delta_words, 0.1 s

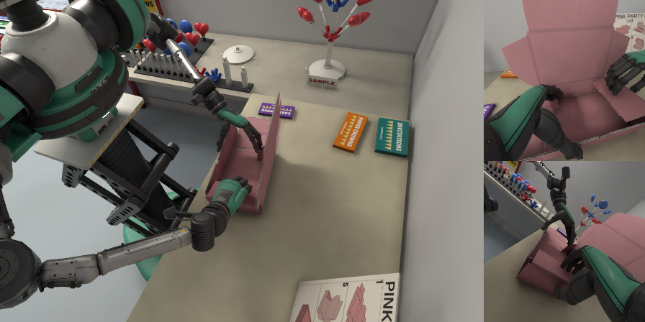R -103 701 407, 12 94 33, 30 -35 89, 40, tips 15 19 124, 21 74 125, 4 74 125, -13 74 122, -27 76 109. L -90 703 585, -3 81 -59, -98 10 18, 96, tips 15 17 121, 21 -110 122, 3 -110 123, -12 -111 119, -28 -109 99. Base. Camera 773, -9 79 61, 99 11 0

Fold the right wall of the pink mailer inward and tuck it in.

R down 1 tipaway 0 close 1t500501500i500500500m499499500l500500500 L down 1 tipaway 0t500500500i500500500m501501501r499500500l500500500 B500500500
